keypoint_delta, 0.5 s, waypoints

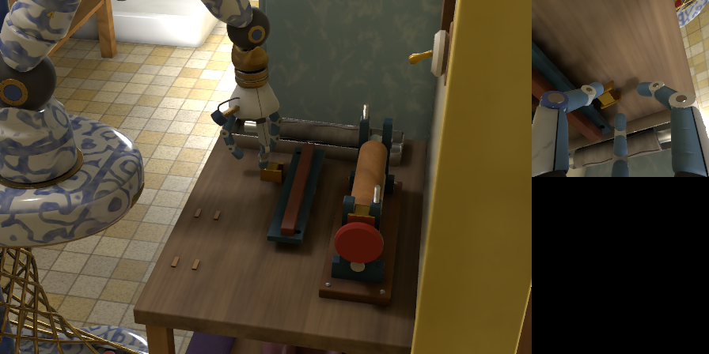R -20 787 1291, 5 100 0, -32 2 95, 52, tips 0 -34 147, 29 17 147, -29 17 146. Base. Camera 840, 0 55 84, 100 0 0

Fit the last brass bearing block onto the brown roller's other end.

R502527500503500496498500504t500500500i500500500m500501500 B500500500
